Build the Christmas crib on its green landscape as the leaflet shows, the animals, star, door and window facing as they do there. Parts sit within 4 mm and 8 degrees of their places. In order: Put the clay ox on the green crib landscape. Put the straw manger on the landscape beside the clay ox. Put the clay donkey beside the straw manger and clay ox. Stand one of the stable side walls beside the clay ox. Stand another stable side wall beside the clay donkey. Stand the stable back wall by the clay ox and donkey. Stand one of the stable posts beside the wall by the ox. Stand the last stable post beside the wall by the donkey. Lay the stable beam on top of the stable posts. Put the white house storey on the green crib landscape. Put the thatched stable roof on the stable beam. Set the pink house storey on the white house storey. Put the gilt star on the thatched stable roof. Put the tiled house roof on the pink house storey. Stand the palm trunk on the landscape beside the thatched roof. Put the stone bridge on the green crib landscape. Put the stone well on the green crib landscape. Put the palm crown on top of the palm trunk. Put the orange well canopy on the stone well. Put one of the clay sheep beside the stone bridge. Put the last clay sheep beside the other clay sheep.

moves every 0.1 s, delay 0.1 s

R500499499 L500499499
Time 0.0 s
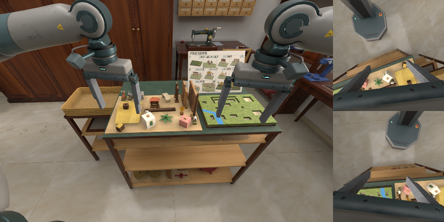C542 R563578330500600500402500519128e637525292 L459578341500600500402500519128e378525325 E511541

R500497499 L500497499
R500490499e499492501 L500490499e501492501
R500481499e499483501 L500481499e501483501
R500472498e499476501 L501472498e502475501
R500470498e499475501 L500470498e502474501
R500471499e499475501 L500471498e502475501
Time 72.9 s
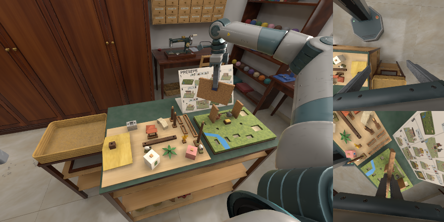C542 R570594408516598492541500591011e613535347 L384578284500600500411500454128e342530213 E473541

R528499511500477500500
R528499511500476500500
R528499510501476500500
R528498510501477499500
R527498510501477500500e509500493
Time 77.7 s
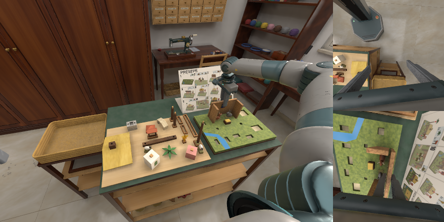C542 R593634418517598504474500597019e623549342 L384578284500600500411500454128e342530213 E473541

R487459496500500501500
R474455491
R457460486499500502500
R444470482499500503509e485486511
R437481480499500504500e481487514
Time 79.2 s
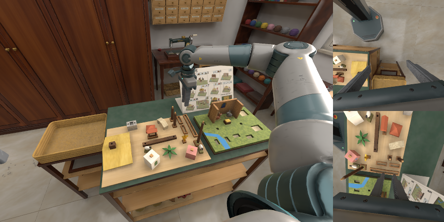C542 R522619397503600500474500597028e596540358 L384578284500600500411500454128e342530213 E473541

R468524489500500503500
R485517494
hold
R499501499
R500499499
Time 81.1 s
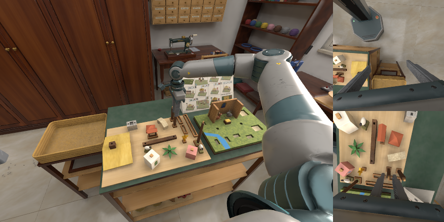C542 R515636394501600500474500597028e590549361 L384578284500600500411500454128e342530213 E473541

R500512499
hold
hold
hold
R500499499500501500472
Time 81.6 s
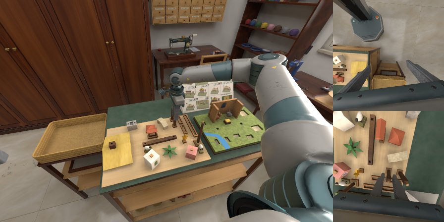C542 R515641394501600500474500597028e590550361 L384578284500600500411500454128e342530213 E473541

hold
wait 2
R501499499
hold
hold
R501488499e499492500
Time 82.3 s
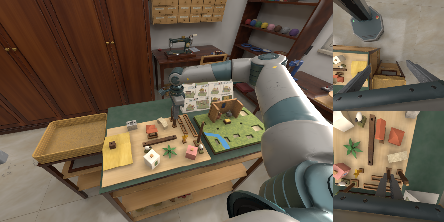C542 R515641394501600500475500597013e590550361 L384578284500600500411500454128e342530213 E473541

R504478499
R518469497
R535468494
R549473491
R557480490
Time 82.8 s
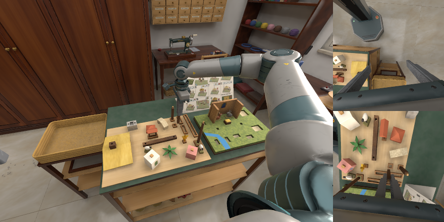C542 R524630393500600501475499597013e600545357 L384578284500600500411500454128e342530213 E473541

R561488489
R562492490
R563496489
R563499489e542504467
R563502489
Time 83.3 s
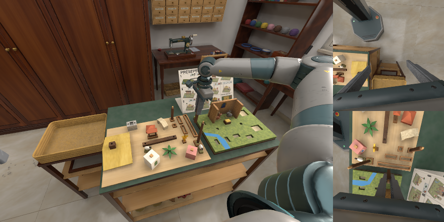C542 R551627389500600500475500597013e622547342 L384578284500600500411500454128e342530213 E473541

R562504489
R561507490
R557510490
R544514492
R529516494
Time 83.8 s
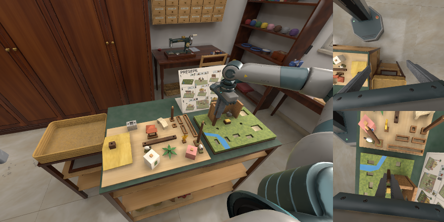C542 R576630385500600500475500597013e637552327 L384578284500600500411500454128e342530213 E473541

R515512497
R506506498500500499500
hold
hold
hold
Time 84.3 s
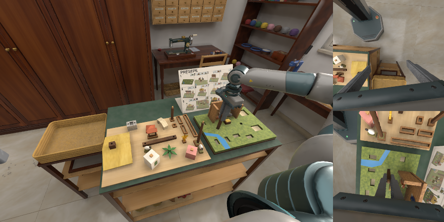C542 R580634384501600500475500597013e639553325 L384578284500600500411500454128e342530213 E473541

hold
hold
R499498499
hold
R499498499
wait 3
R500500500
R500501500
R500502499
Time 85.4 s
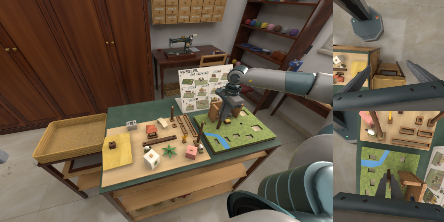C542 R580634385501600500475500597013e638553325 L384578284500600500411500454128e342530213 E473541

R500503499
R500503499
R500504499
R500505499
R500506499
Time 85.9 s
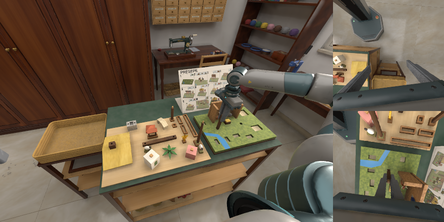C542 R580636385501600500475500597013e638553325 L384578284500600500411500454128e342530213 E473541

R500506499
R500505499
hold
hold
hold
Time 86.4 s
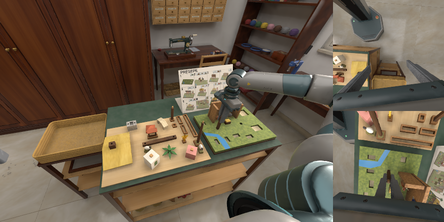C542 R580638385501600500475500597013e638554326 L384578284500600500411500454128e342530213 E473541

R500499498500500500510
R500499498500500500508
hold
hold
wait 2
R499487499
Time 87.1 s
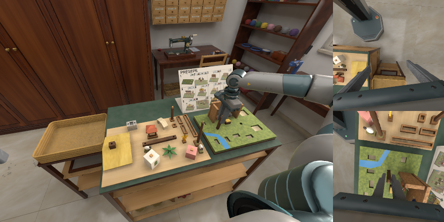C542 R580638385501600500475500597021e638554325 L384578284500600500411500454128e342530213 E473541

R499474499
R499456500
R495448500
R479456506
R461473512500500500507e474485531
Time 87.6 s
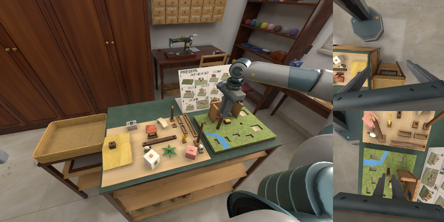C542 R577622386501600500475500597021e638551326 L384578284500600500411500454128e342530213 E473541

R446489517e463482541 Le499503502
R439496520
R437498520
R437498519
R438499519
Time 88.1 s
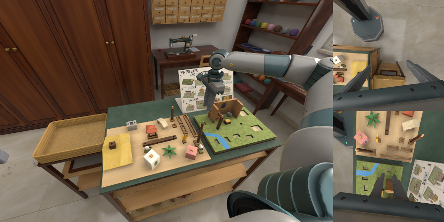C542 R552620394501600500475501597028e620545343 L384578284500600500411500454128e342531213 E473541

R438500519
R437502520e443491534
R437503520e442494531
R438506519e441498528
R442509518501499501500e444504524
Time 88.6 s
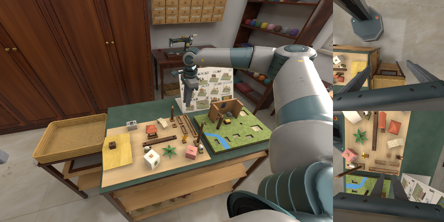C542 R525621403501600499475501597028e596542358 L384578284500600500411500454128e342530213 E473541

R453512515e453505518
R466513511
R481509505
hold
R499500500
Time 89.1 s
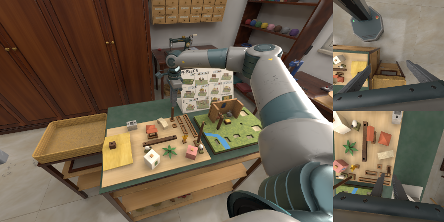C542 R511626407501600500474500597028e582544363 L384578284500600500411500454128e342530213 E473541

hold
hold
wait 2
R501500499
R502500499
hold
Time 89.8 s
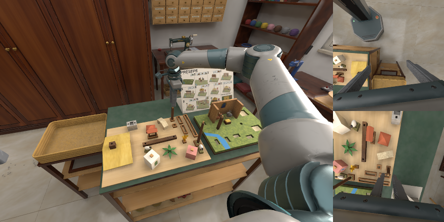C542 R511626407500600500474500597028e582544363 L384578284500600500411500454128e342530213 E473541

hold
hold
R501509499
R501520499
R501530499
R500532499
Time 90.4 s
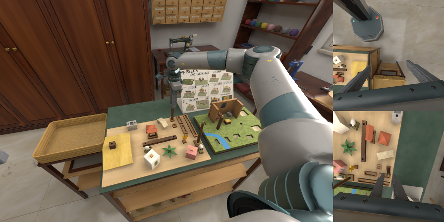C542 R511630407500600500474500597028e582547363 L384578284500600500411500454128e342530213 E473541

R500528499
R500521499500500500500
R501512499
R501505499
hold
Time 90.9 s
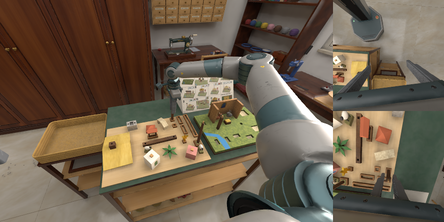C542 R511640407501600500474500597028e581551364 L384578284500600500411500454128e342530213 E473541

hold
R500499499500500500472
hold
hold
hold
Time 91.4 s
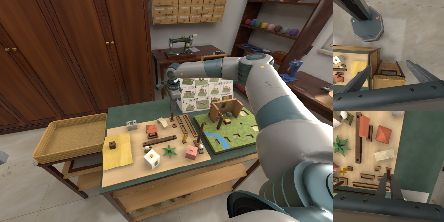C542 R511641407501600500474500597013e581551364 L384578284500600500411500454128e342530213 E473541

R501499499
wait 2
R501488499
R502475499
R507458498
R514448497e514476494
R526445496e521473491
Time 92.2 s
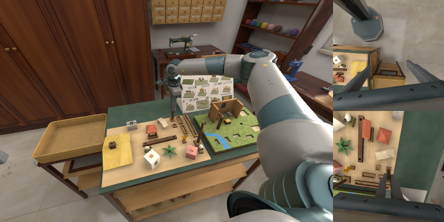C542 R512631407501600500474500597013e585546362 L384578284500600500411500454128e342530213 E473541

R536448495e530478487
R546454494e536484484
R552460493e540488481
R557467492
R559472492
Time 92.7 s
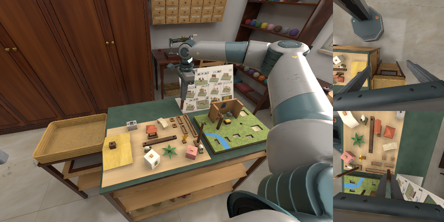C542 R530611405500600501474500597013e602538355 L384578284500600500411500454128e342530213 E473541

R561478492
R563482492
R564487491
R565491491
R565495491
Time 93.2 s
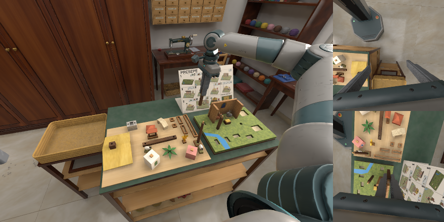C542 R557603402500600500474500597013e621541342 L384578284500600500411500454128e342531213 E473541

R565498491
R565499491
R565499491
R565502491
R564507491
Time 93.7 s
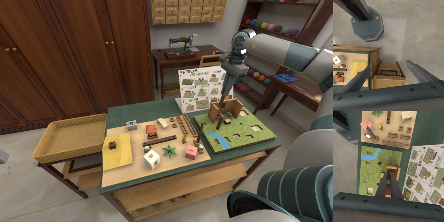C542 R585602399500600500474500597013e635547329 L384578284500600500411500454128e342531213 E473541

R562516492
R558524492
R553534493
R546542493
R537549494
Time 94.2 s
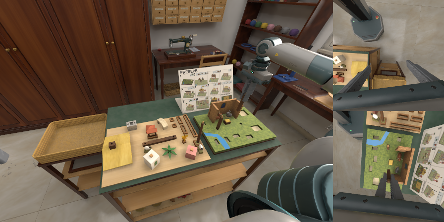C542 R611612396500600500474500597013e644553317 L384578284500600500411500454128e341531214 E473541

R527552495
R516546497
R508536498
R503521498
hold
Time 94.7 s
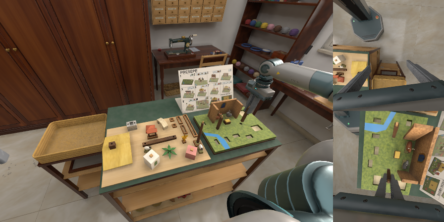C542 R620632395501600500474501597013e645555315 L384578284500600500411500454128e341531213 E473541

hold
hold
R499499499
hold
hold
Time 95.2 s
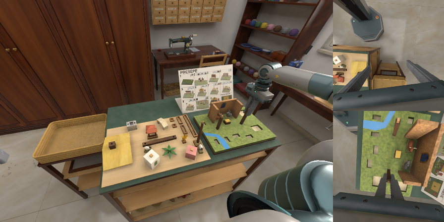C542 R620634395501600500474500597013e645555315 L384578284500600500411500454128e341531214 E473541

R500500499
R500501499
R500502499
R500503499
R500504499
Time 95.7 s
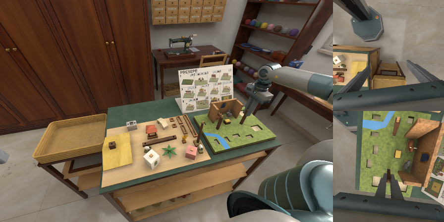C542 R620635395501600500474500597013e645555315 L384578284500600500411500454128e341531214 E473541

R500504499
R499505499
R499505499
R499505499
R500503499
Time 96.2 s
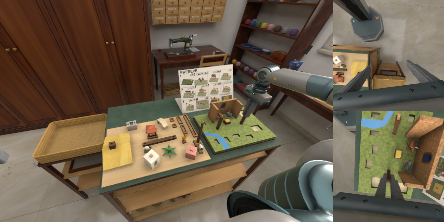C542 R620638396501600500474500597013e645556315 L384578284500600500411500454128e341531214 E473541

hold
hold
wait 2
R500499499500500500510
R500499499500500500508
hold
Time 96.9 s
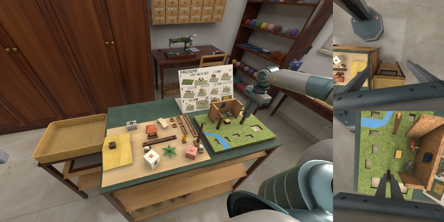C542 R620638396500600500474500597023e645556315 L384578284500600500411500454128e341531214 E473541

hold
hold
hold
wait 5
R499498498
R498498498
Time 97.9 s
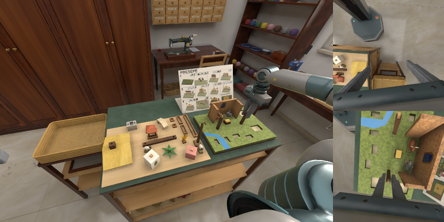C542 R620638396500600500474500597021e645556315 L384578284500600500411500454128e341531214 E473541

hold
hold
hold
R500487499
R498474498
R488462496
